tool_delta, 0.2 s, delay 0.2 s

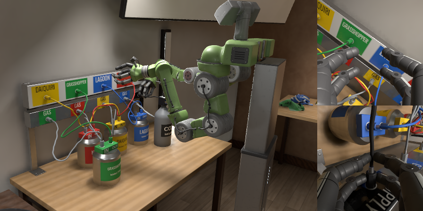R -83 491 1877, -43 71 -56, -39 -71 -59, 1, tips 18 -5 146, 18 12 148, -18 14 145, -18 -12 145. L -199 282 1481, -91 19 36, 24 -47 85, 34, tips 19 25 146, 18 -25 147, -18 -25 147, -18 25 147. Base. Camera 767, 1 28 96, 100 -4 0

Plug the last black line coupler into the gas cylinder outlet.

R490501498500499500499t500536473i500447453m500452463r500546462 L500500501500500500501t500500500i500500500m500500500r500500500 B500500500
